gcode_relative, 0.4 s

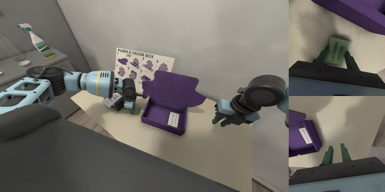R 453 -222 168, -1 1 -100, -1 -100 -1, 25. L 469 223 17, 0 0 -100, -99 -17 0, 52. Base. Head 20 50. Camera 165 26 573, 60 22 -77, 34 -94 0

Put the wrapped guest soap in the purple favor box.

T2 G91 G1 X-3.4 Y-2.2 Z75.9 A0.0 B-0.1 C0.9 S47.7
